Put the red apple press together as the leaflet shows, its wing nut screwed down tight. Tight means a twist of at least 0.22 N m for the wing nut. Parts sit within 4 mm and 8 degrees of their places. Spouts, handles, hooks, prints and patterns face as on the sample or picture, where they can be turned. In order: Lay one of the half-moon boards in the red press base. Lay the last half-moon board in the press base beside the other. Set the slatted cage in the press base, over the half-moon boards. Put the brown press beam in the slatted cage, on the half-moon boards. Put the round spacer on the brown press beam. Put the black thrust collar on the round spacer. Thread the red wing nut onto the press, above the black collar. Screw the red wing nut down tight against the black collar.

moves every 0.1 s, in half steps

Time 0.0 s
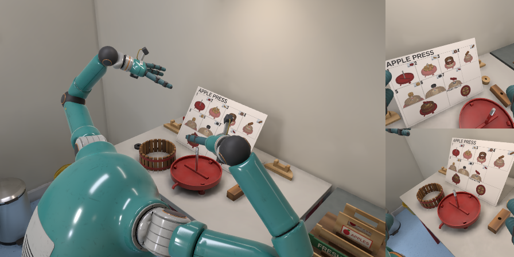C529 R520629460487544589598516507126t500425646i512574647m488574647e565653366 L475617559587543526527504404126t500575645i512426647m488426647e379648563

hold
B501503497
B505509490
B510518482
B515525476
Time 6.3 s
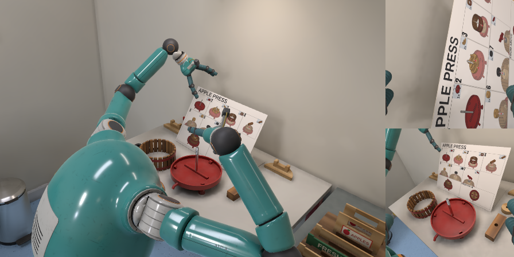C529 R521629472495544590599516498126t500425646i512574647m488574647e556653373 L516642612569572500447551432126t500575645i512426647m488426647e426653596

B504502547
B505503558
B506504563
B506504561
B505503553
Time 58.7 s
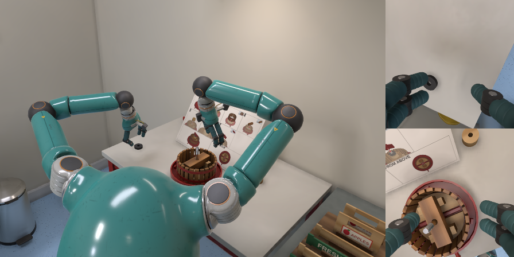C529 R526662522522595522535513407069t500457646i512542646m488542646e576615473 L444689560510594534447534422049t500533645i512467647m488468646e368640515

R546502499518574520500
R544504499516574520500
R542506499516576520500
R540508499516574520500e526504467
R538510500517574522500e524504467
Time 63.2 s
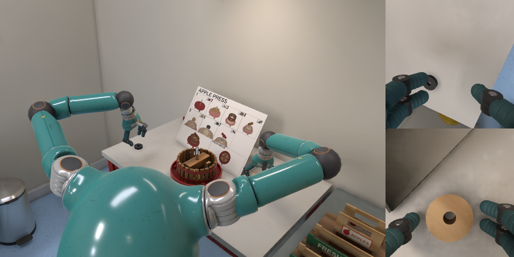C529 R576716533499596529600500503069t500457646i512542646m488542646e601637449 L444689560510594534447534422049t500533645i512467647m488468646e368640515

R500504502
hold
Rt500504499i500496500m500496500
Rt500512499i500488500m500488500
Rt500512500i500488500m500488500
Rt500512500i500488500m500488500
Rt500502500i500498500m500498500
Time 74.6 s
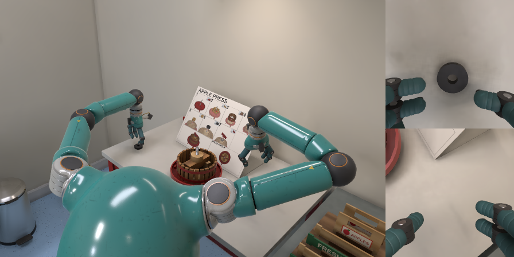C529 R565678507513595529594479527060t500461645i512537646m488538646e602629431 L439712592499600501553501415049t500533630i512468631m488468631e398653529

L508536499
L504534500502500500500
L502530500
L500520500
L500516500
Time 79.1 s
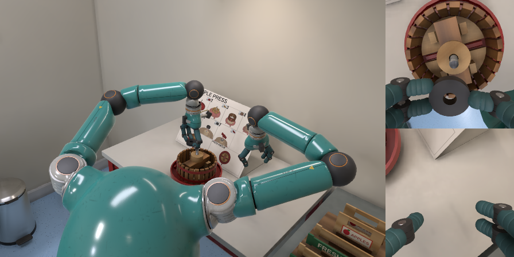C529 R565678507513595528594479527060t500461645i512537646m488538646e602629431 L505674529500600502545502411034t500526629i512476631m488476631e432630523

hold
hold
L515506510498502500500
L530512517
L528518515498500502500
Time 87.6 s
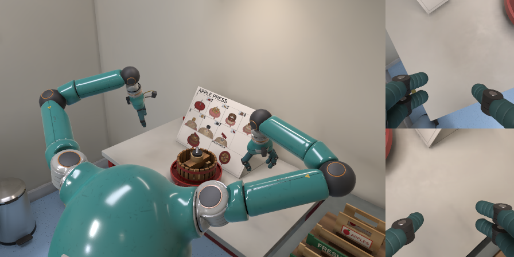C529 R568678498516595527596479516060t500461645i512537646m488538646e596629418 L453665564514594532522529407050t500534646i512467646m488467646e376632527

B505525442
B505528437
B505531431
B506532426
B507533423
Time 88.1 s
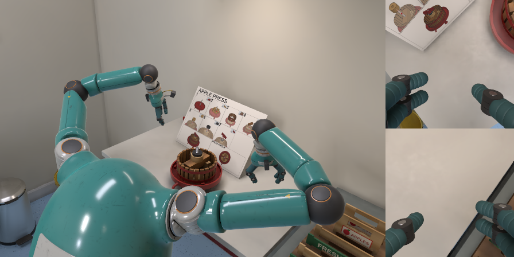C529 R570678479521595523598479495060t500461645i512537646m488538646e578629393 L472665569520594528501529404050t500534646i512467646m488467646e391632552

B507535421
B507536418
B507536418
B507536418
B507535420
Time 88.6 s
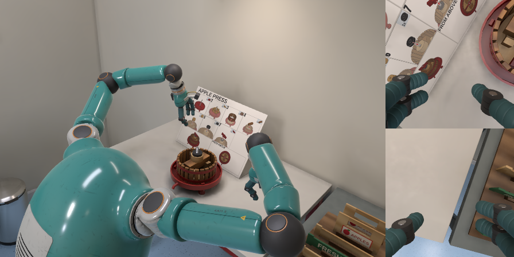C529 R566678452528595515591479463060t500461645i512537646m488538646e548629369 L503665568528594520470529409050t500534646i512467646m488467646e417632577

B507534422
B507532426
B506530431
B505528435
B504526441
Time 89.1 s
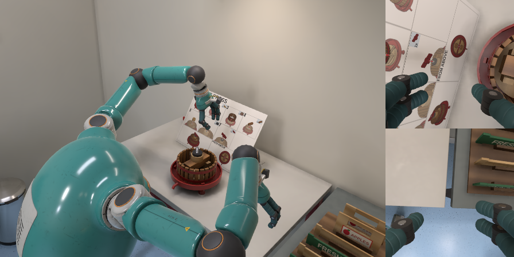C529 R556678431531595507577479440060t500461645i512537646m488538646e516629356 L527666560533594511446528421050t500534646i512467646m488467646e447632592

B504523448
B503519456
B503516464
B502512472
B501508481
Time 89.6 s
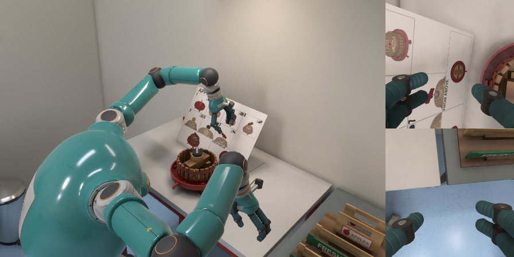C529 R548678421531595502568479429060t500461645i512537646m488538646e496629353 L539665553534594506435529430050t500534646i512467646m488467646e465632596

B500504490
hold
hold
hold
R500500500
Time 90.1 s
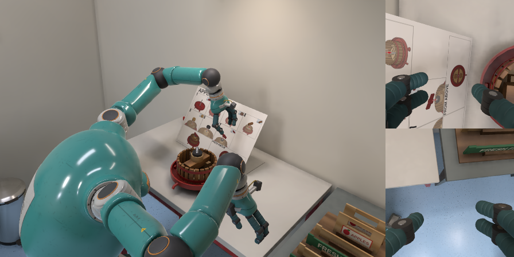C529 R546678419531595501566479427060t500461645i512537646m488538646e494629352 L541665551534594506433529431050t500534646i512467646m488467646e467632597

hold
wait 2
B499502500
B495508500
B490517500
B485524500
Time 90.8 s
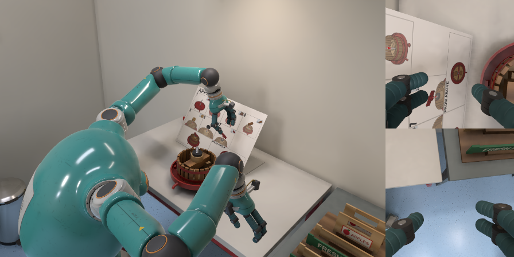C529 R544678421531595501566480427060t500461645i512537646m488538646e491629355 L538666554534594506433529431050t500534646i512467646m488467646e465632599

B482528500
B482529500
B484527501
B487522501
B491514500
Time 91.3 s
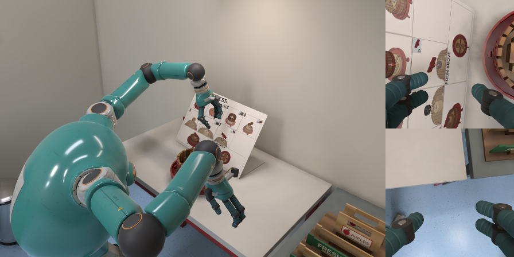C529 R531677434531595501566479428060t500461645i512537646m488538646e479629367 L525665567534594506433529431050t500534646i512467646m488467646e452632611

hold
hold
hold
hold
hold
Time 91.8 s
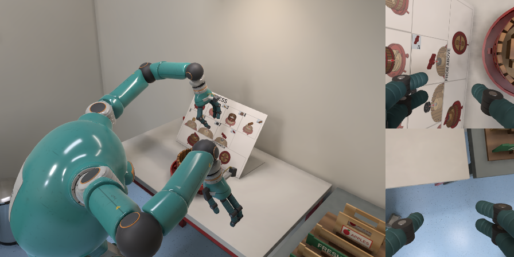C529 R530678434531595501566479428060t500461645i512537646m488538646e478629368 L525666567534594506433529431050t500534646i512467646m488467646e451632612

hold
hold
hold
hold
Le504510501
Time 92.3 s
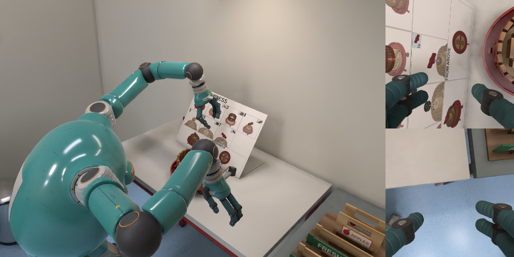C529 R530678435531595501566479428060t500461645i512537646m488538646e478629368 L524665567534594506433529431050t500534646i512467646m488467646e451632612

Le511518500
Le510522502
L500500500
hold
hold
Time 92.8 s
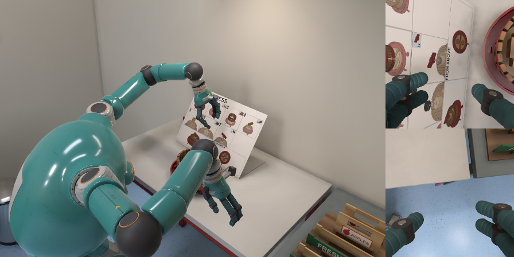C529 R530678435531595501566479428060t500461645i512537646m488538646e478630368 L524665567534594506433529431050t500534646i512467646m488467646e452635612

hold
B501499500
B504495500
B509488500
B514480500
B519473500
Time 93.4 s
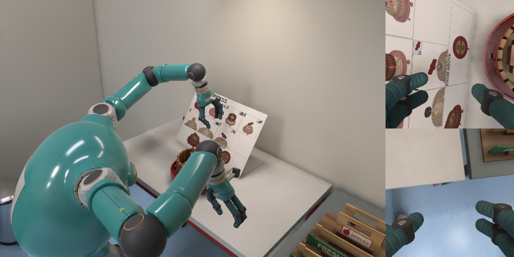C529 R534677431531595501566479428060t500461645i512537646m488538646e483630364 L528665564535594505433529431050t500534646i512467646m488467646e457635609

B521471500
B520472500
B517476500
B512483500
B506492500
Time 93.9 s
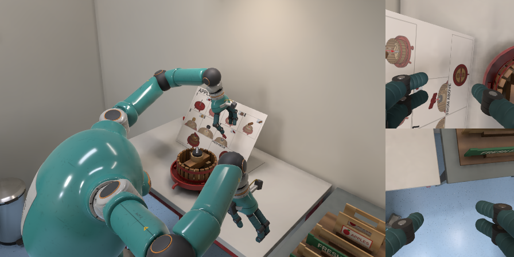C529 R547678420531595501566479428060t500461645i512537646m488538646e496630353 L541666553534594506433529431050t500534646i512467646m488467646e470635598

hold
hold
hold
L501500498
hold
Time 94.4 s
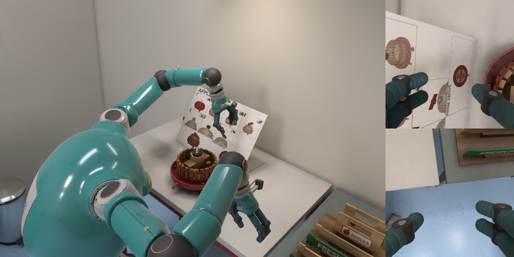C529 R548678420531595501566479428060t500461645i512537646m488538646e496630353 L542665553534594506433529431050t500534646i512467646m488467646e470635598

hold
hold
L490500509502506501500t500499500
L479500516506512502500t500496500i500503500m500503500
L465502528508520503500t500497500
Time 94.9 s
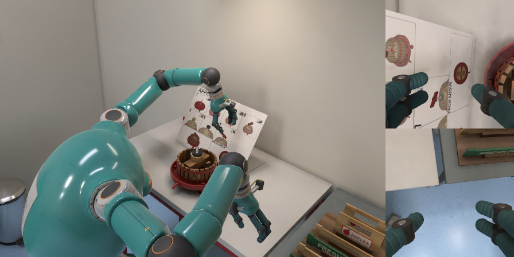C529 R548678420531595501566479428060t500461645i512537646m488538646e496630353 L540665554534594506430530435048t500533646i512468646m488468646e468635599

L452502538511530506500t500497500
L438502554514544507500t500499500i500500501m500500501
L425504567519556511500i500501500m500501500
L416506574523566513500
L418506575523572513500i500501500m500501500
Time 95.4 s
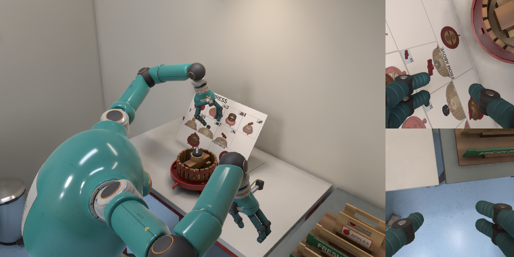C529 R548678420531595501566479428060t500461645i512537646m488538646e496630353 L522667569530595506408531476044t500531646i512470647m488470647e448636608

L419506577524578515500
L421508578524582515500
L424510581522584516500
L425510584522586516500
L429512585522586516500
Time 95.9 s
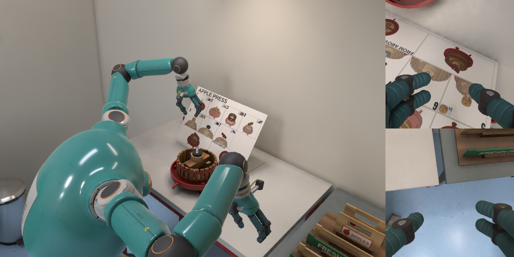C529 R548678420531595501566479428060t500461645i512537646m488538646e496630353 L501669591523597507416516552043t500531646i512470647m488470647e419633609

L433514586520586516500e428492482
L438518590517586517500
L445520593517586517500
L454526598515582516500
L463530602514578516500
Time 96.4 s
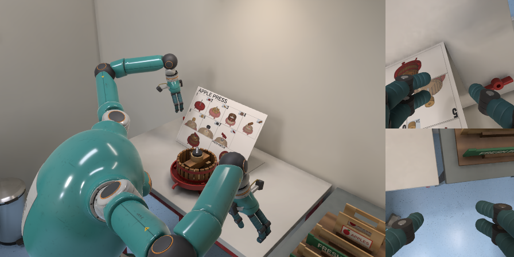C529 R548678420531595501566479428060t500461645i512537646m488538646e496630353 L485674616515598508477495597043t500531646i512470647m488470647e403631604

L476534602512574513500
L493540602510568512500
L513548598509558512500
L531554592507544509500
L547560581505524504500
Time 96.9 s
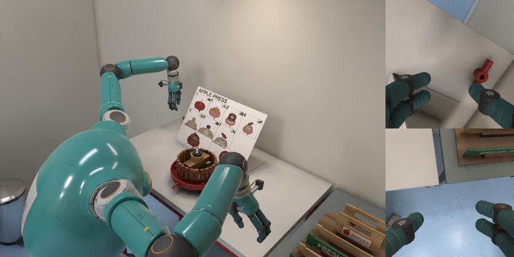C529 R548678420531595501566479428060t500461645i512537646m488538646e496630353 L485686643510599509533488594043t500531646i512470647m488470647e411634607

L558562570504508501500
L559564553
L556562539
L542548524
L525532513
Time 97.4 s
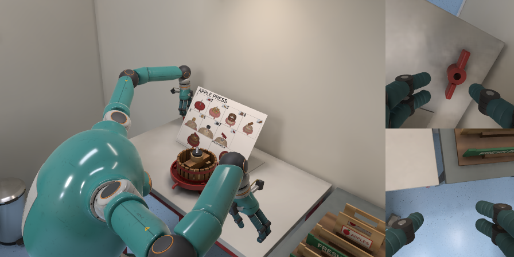C529 R548678420531595501566479428060t500461645i512537646m488538646e496630353 L498702657509599510537488592043t500531646i512470647m488470647e429641611

L511516506
hold
hold
L507518509490500509500
L515536516481500517500e590532498
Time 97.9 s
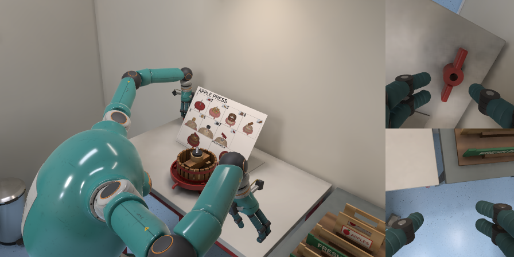C529 R548677420531595501566479428060t500461645i512537646m488538646e496630353 L500705658507599508537490593043t500531646i512470647m488470647e434644612

L515546512484500515500
L508542507
L499538502499498502500
L498526499
L500514500500500500500
